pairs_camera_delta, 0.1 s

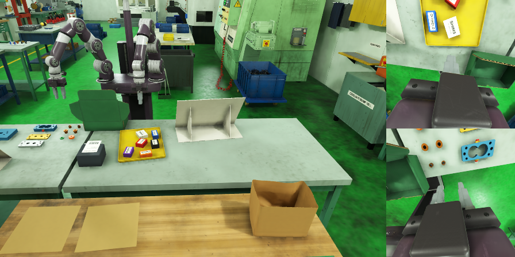R -858 -206 1629, -1 90 44, -100 2 -7, 36. L -334 -167 1593, -1 95 31, -100 1 -6, 0. Base. Camera 1695, 2 -87 -49

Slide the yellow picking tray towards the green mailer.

R: position x=+0 y=+0 z=+0 rotation rx=+0.1 ry=+0.0 rz=+0.0 | L: position x=+10 y=+25 z=+12 rotation rx=+2.6 ry=+10.9 rz=+3.2 grip=+14 | base forward=+0 left=+0 turn_left=+0.0
